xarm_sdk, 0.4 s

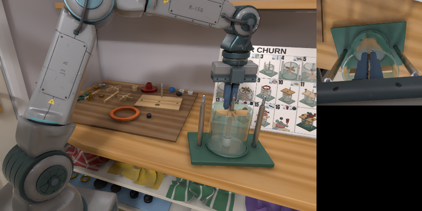R 329 -428 137, -1 -1 -100, 14 -99 1, 4. Base. Camera -259 -333 390, 89 17 -42, 19 -98 0
arm.set_servo_cartesian([329.0, -428.1, 137.3, 179.6, 0.7, 8.2])
arm.set_gripper_position(31)
base.move(0.0, 0.0, 0.0)

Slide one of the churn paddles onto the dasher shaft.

arm.set_servo_cartesian([328.8, -428.1, 118.6, 179.5, 0.7, 8.2])
arm.set_gripper_position(0)
base.move(0.1, 0.0, 0.0)
